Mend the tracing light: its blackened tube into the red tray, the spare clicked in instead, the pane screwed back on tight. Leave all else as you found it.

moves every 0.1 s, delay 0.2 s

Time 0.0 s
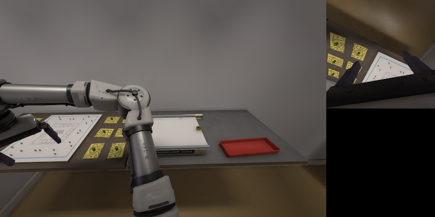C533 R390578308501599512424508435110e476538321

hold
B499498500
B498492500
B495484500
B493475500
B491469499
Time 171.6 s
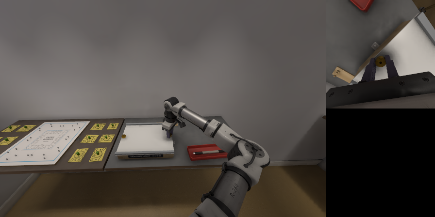C533 R510627371500600500429500430025e567578302

R500500502500563500500
R500500502500563500500
R500500502500564501500
R500500502500564500500e501502499
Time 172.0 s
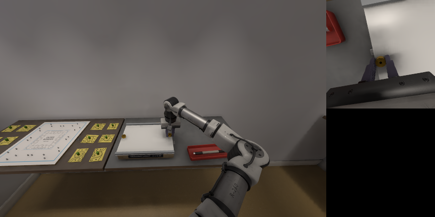C533 R510627371500600500401500512025e567578302

R500500502500563500500
R500500502500563500500
R501500501500564500500
R501500501500564500500
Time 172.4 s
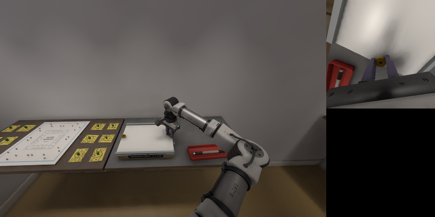C533 R510627371500600500447500585025e567578302

R501500501500560500500e500500500
R501500501500539500500
hold
hold
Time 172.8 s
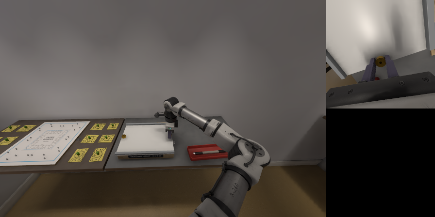C533 R510627371500600500530500596025e567577302

R501500501500500500500
R501500501500500500510
hold
hold
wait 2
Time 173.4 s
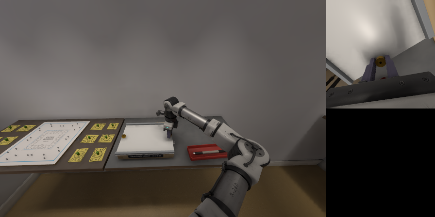C533 R510627371500600500535500594025e567577302

R500500500
R500500500500496500500
R500500500500475500500
R500500500500452500500
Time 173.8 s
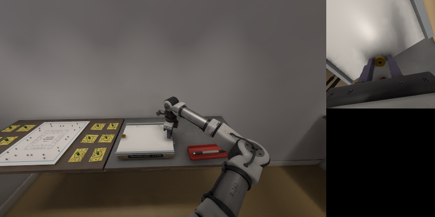C533 R510627371500600500533500594035e567577302

R500500500500439500500
R500500500500437500500
R500500500500437500500e501504499
R500500500500437500500
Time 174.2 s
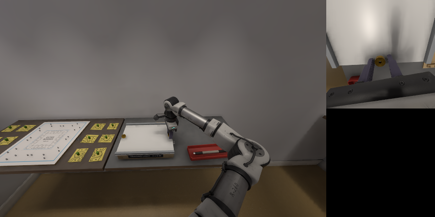C533 R510627371500600500449500586035e567577302

R499500500500436500500
R500500500501436500500
R500500500501437500500
R501500500500437500500
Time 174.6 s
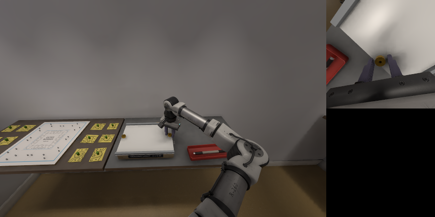C533 R510627371500600500403500524035e567578303

R500500500500437500500e501504500
R500500500500437500500
R500500500500437500500
R500500500500436500500
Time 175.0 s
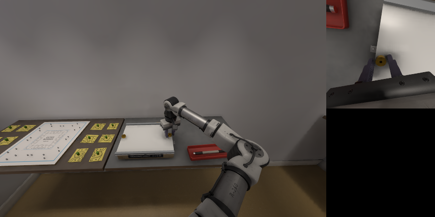C533 R510627371500600500420500440035e567578302

R500500500500436500500
R500500500500437500500
R500500500500437500500
R500500500500437500500e501503500
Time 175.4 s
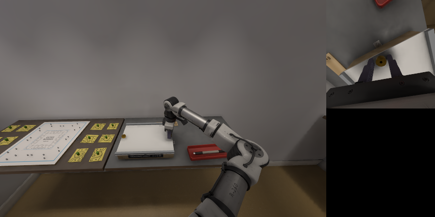C533 R510627371500600500498500400035e567578303

R500500500500437500500
R500500500500437500500
R500500500500436500500
R500500500500436500500
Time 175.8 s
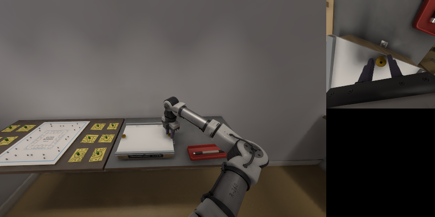C533 R510627371500600500583500445035e567578303

R500500500500437500500
R500500500500441500465e501502500
R500500500500462500500
R500500500500484500500
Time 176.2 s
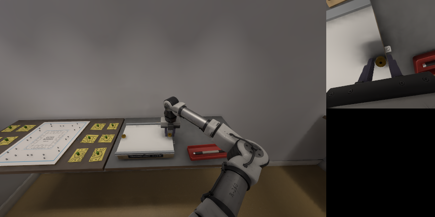C533 R510627371500600500597500526035e567578303

R500500500
hold
hold
R500500500500505500500
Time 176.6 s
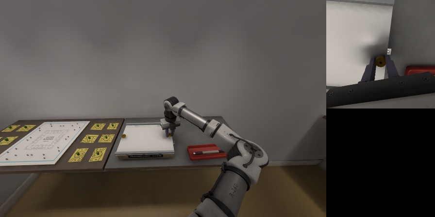C533 R510627371500600500595500532025e567578303

R500500500500525500500
R500500500500548500500
R500500500500560500500e501501500
R500500500500563500500
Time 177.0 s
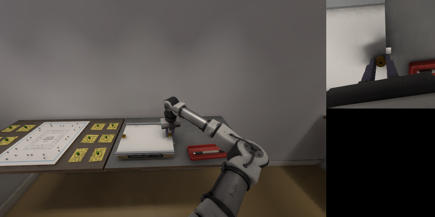C533 R510627371500600500600500499025e567578303

R500500500500563500500
R500500500500564500500
R500500500500564500500e500502501
R499500500500563500500
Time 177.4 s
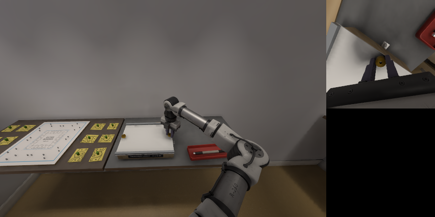C533 R510627371500600500562500421025e567578302

R499500500500563500500
R499500501500563500500
R499500501500563501500
R499500501500564501500e500501501
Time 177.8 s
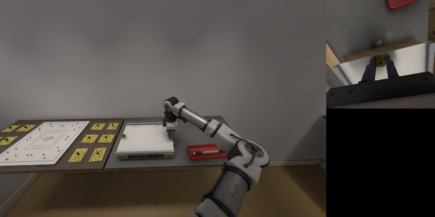C533 R510627371500600500477500403025e567578302

R499500501500564500500
R499500502500563500500
R499500502500563501500
R500500502500564501500e500502501
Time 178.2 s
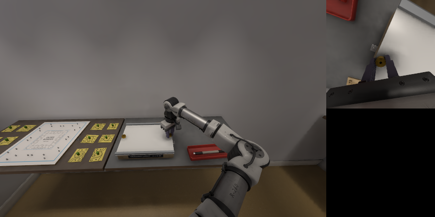C533 R510627371500600500405500468025e567578302

R500500502500564500500
R500500502500563500500
R500500502500563500500
R500500502500564500500e500503501
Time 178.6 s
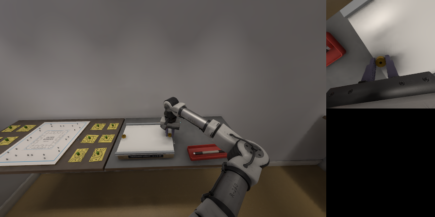C533 R510627371500600500410500544025e567578302

R501500502500564500500
R501500502500563500500
R501500501500563500500
R501500501500560500510
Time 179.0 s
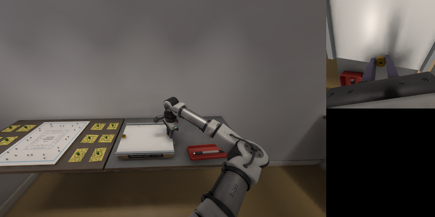C533 R510627371500600500479500598025e567578302

R501500501500539500500
R501500501500516500500
hold
R500500500500496500500
